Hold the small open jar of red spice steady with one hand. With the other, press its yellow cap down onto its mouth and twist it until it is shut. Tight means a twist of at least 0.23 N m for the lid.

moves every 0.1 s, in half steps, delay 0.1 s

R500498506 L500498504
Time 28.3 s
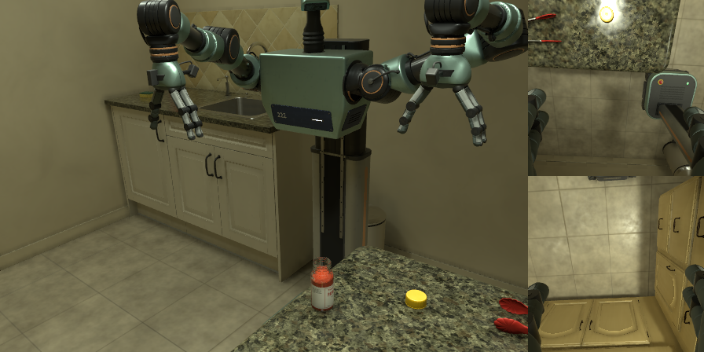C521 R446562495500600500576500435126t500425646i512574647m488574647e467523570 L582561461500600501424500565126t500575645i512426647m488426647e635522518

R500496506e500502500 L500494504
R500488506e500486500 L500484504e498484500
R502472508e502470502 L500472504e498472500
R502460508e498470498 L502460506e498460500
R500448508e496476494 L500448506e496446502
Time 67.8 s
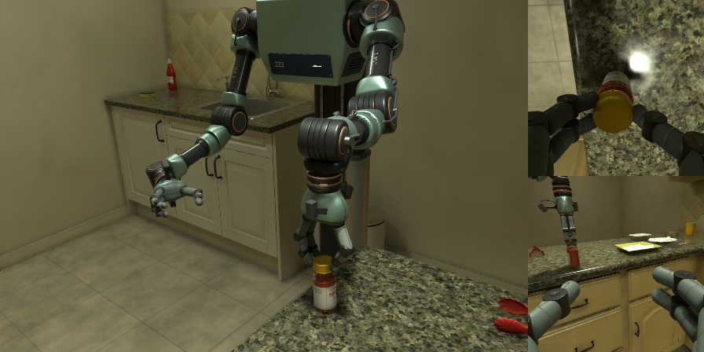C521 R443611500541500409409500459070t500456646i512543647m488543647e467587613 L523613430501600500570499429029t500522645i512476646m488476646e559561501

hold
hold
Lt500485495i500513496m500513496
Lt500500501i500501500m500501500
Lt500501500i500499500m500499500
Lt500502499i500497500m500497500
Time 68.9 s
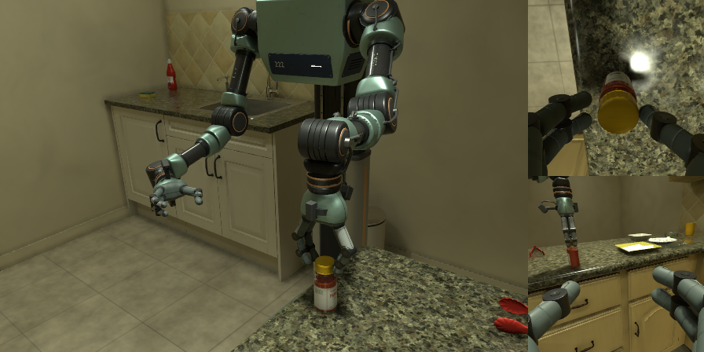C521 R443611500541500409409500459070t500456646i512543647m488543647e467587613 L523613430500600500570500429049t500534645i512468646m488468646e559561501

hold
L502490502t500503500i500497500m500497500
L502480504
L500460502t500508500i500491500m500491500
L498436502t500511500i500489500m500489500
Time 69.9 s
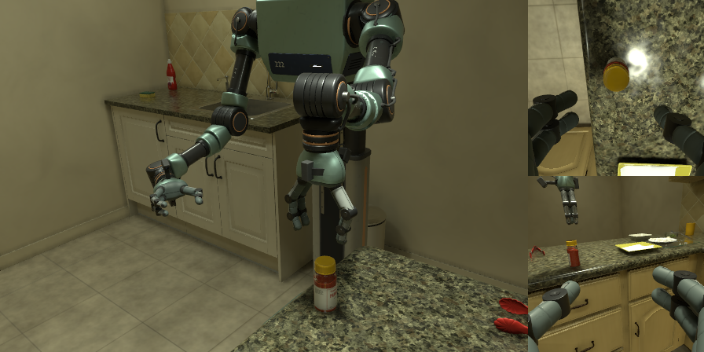C521 R443611500541500409409500459070t500456646i512543647m488543647e467587613 L520591426500600500570500429074t500546645i512455646m488455646e555551496

L498486500m500499500
hold
hold
hold
hold
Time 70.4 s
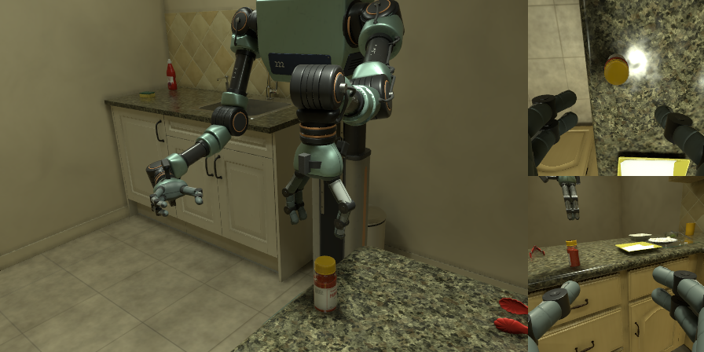C521 R443611500542500409409500458070t500456646i512543647m488543647e467587613 L520590426500600500570500429074t500546645i512455646m488455646e554550496

hold
hold
hold
hold
hold
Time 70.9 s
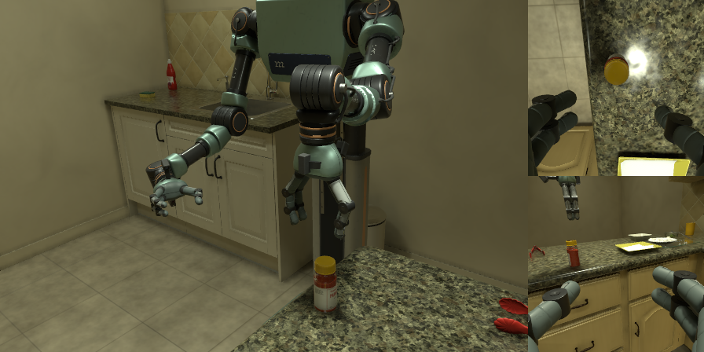C521 R443611500542500409409500458070t500456646i512543647m488543647e467587613 L520590426500600500570500429074t500546645i512455646m488455646e555550496

done
